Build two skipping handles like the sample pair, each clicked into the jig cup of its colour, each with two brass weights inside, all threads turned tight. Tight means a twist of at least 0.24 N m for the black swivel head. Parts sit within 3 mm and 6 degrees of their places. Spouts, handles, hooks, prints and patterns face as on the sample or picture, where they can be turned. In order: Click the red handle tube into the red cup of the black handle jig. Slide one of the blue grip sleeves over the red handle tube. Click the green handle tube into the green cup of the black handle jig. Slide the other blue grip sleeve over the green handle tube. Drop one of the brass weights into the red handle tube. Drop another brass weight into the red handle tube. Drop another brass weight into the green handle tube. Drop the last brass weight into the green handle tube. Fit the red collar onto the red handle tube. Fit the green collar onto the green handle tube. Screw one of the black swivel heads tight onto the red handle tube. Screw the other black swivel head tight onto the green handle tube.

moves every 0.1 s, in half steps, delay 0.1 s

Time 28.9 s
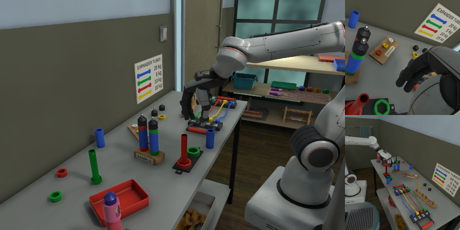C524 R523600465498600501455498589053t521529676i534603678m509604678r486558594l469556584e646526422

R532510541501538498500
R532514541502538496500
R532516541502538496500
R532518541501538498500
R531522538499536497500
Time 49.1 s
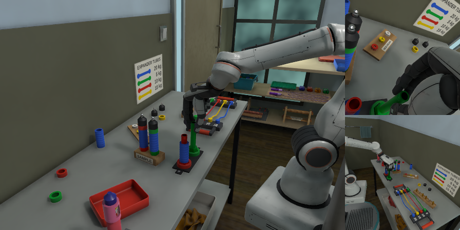C524 R520612471497600500453499588013t522546676i534581678m509579678r486560579l469560572e640524421

hold
hold
hold
R502502501t502516495i499492497m499494497r500501501l501499501
R502508501t502524492i498489496m499490495
R501510503t502524492i498489496r499501500
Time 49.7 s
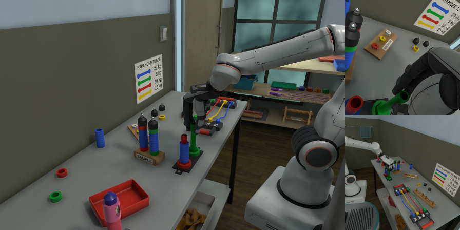C524 R520613471497600500453499588011t522547676i534580678m509579677r486561580l469559573e640524421

R499512502t502524492i497488496m499489495
R500514500l500501500
R503520499
R503524499
R503528499
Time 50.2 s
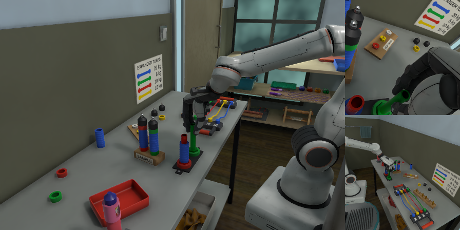C524 R520614471497600500453498588010t521547676i534579678m508578677r485561580l469560573e639524421

hold
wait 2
R502524501t503532488i497485494m500486493r500500499
R502526501t504534487i496484494m499485493
R502528501t504535487m499484493
hold
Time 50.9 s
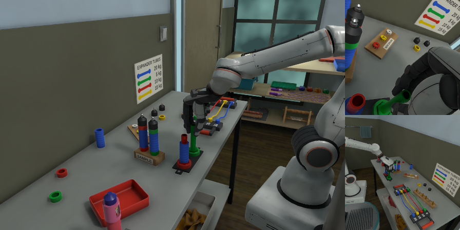C524 R520615471496600501453497588009t522547676i533578677m507577676r485561580l469560573e639524421

R504528502
hold
hold
hold
R504512500
R504500500
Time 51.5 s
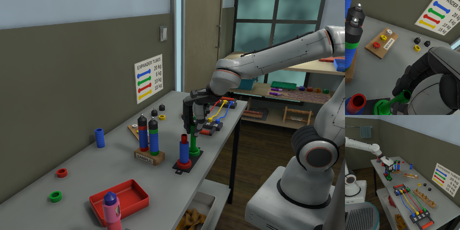C524 R520615471496600501453498588009t523547676i533578678m507577677r485561580l469560573e639524421

R504496502
R504494502i497483493m500484492
R504494502
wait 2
R502496501t500518494i498492497m500492496
R502498501t499500500i499500500m500499500
Rt500499500i500501500m500501500
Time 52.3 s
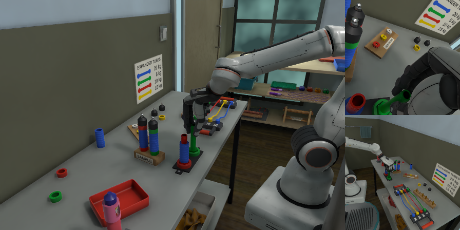C524 R520615471497600501453498588011t524546676i534579678m508578677r485561580l469560573e639524421

Rt500499500i500501500m500502500
R502500501t500499500i500502500m500502500
Rt500498500i500502500m500503500
Rt499496499i500508499m500508500r500497504l501497503
Rt498497500i499509499r501496505l500498504
Rt498500500i499505500m501505500r500498509l501497508
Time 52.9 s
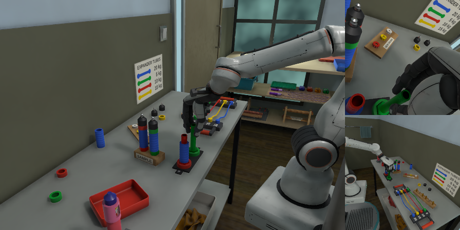C524 R520615471497600500453498588022t523542676i535586677m508585677r486559582l469558574e639524421

R502494501t499498501i499505501m501506501r500499507l501500505
R502478501t499492500i500508500m501510500r500500504l501500503
R499456502i500509500m500510500r500500503l501500502
R497434501501500503500r500500503l500500502
R490422502502502505500r500500503l500500502
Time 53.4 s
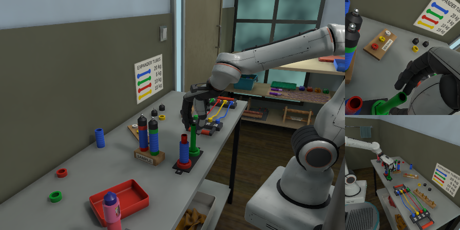C524 R520608471497600500453498588042t521535677i534598678m509598678r486557591l470556581e642525420

R469414506504504515500r500500502l500500502
R446420509506506525500
R432436509508508530500r500500501l501499501
R424450512509510535500l501499501
R422464513505512537500
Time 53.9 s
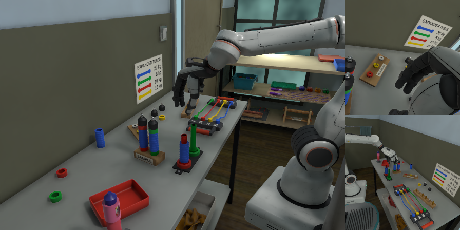C524 R506587473477597507460484590044t521534676i534599678m509599678r486557594l470556584e639524422

R420474512502512538500
R423484511503510537500
R425490510504510535500
R427494511502510534500
R427498511500508533500
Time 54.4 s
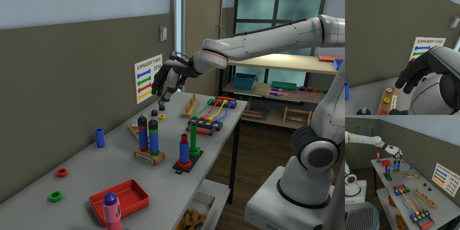C524 R481581477447583514479470593044t521534676i534599678m509599678r486557594l470555584e628521425

R422502513498508530500
R413506513495510522500
R400510517491510511500
R393514518487512501500
R397518519483512488500
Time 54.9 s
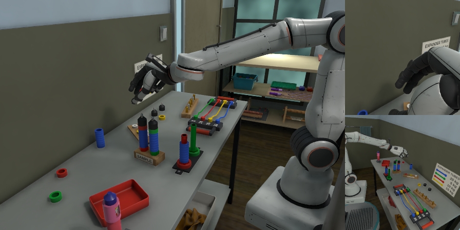C524 R459582481436576515490473596044t521534676i534599678m509599678r486557594l470555584e603520428

R401522519482512481500
R411528517483512479500
R416536515484510477500
R426544513486510478500
R435548513487510479500
